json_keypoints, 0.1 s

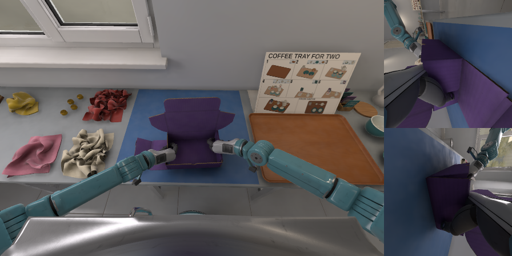R 451 -113 810, 71 8 -70, -8 100 4, 8, tips 13 37 124, 21 61 124, 4 59 125. L 424 103 807, 77 3 -64, -4 100 0, 0, tips 13 -40 123, 21 -52 125, 2 -52 124. Base. Head 0 56. Camera 112 -1 1427, 56 0 -83, 0 -100 0
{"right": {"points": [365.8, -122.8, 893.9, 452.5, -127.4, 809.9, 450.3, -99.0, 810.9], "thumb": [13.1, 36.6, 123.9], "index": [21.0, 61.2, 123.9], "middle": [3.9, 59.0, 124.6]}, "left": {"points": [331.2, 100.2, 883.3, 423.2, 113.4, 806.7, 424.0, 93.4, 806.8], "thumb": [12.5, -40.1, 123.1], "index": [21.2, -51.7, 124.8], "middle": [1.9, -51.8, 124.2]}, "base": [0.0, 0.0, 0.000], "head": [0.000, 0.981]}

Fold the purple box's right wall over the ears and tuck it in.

{"right": {"points": [362.2, -114.4, 879.5, 451.3, -119.9, 798.8, 450.3, -99.9, 798.8], "thumb": [16.1, 45.7, 121.3], "index": [21.0, 61.1, 123.9], "middle": [4.0, 57.5, 123.8]}, "left": {"points": [330.2, 104.2, 870.4, 422.5, 118.1, 794.3, 423.3, 98.1, 794.2], "thumb": [19.2, -70.1, 108.1], "index": [18.8, -32.0, 113.9], "middle": [4.5, -41.4, 118.9]}, "base": [0.1, -0.1, 0.000]}
